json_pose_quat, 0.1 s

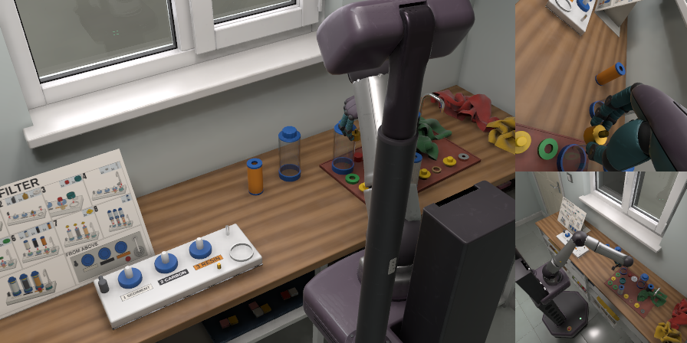R 519 -255 987, 17 -4 -98, 24 97 0, 19, tips 16 28 124, 24 62 125, 6 62 126, -10 43 56, -22 42 51. Base. Camera -507 595 1868, 70 -37 -61, -49 -87 -4
{"arm": {"position": [0.519, -0.255, 0.987], "rotation": [0.088, 0.122, 0.989, -0.008], "gripper": 0.019, "thumb": [0.016, 0.028, 0.124], "index": [0.024, 0.062, 0.125], "middle": [0.006, 0.062, 0.126], "ring": [-0.010, 0.043, 0.056], "little": [-0.022, 0.042, 0.051]}, "base": [0.000, 0.000, 0.000]}

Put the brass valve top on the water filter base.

{"arm": {"position": [0.503, -0.190, 0.978], "rotation": [0.088, 0.115, 0.989, -0.008], "gripper": 0.004, "thumb": [0.016, 0.039, 0.122], "index": [0.023, 0.058, 0.124], "middle": [0.006, 0.056, 0.123], "little": [-0.022, 0.042, 0.050]}}
